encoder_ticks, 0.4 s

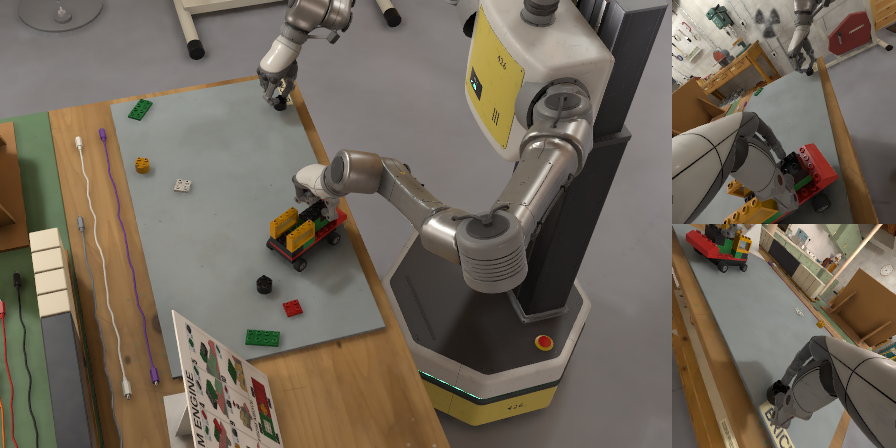R joints 36 90 -63 138 42 -39 47, 491 -308 32, 0 0 -100, 85 52 0, 6, tips 17 36 123, 18 66 124, 7 49 67, -11 46 61. L joints 84 67 -94 135 60 -36 36, 517 94 94, 0 -1 -100, -45 89 0, 14, tips 16 -29 122, 18 -70 124, 7 -48 71, -11 -45 63. Torso joints 600. Base. Camera 900 1288 1518, -22 -61 -76, -96 29 4
2459,3076,1330,3619,2525,1608,2582,6,17,36,123,18,66,124,7,49,67,-11,46,61,3001,2815,974,3580,2733,1641,2454,14,16,-29,122,18,-70,124,7,-48,71,-11,-45,63,600,0,0,2048

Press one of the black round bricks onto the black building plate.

2459,3075,1330,3618,2524,1608,2582,0,17,45,119,19,59,121,7,49,67,-11,46,61,3010,2818,976,3583,2746,1639,2450,0,16,-35,121,19,-65,122,7,-48,74,-11,-44,66,599,0,0,2048
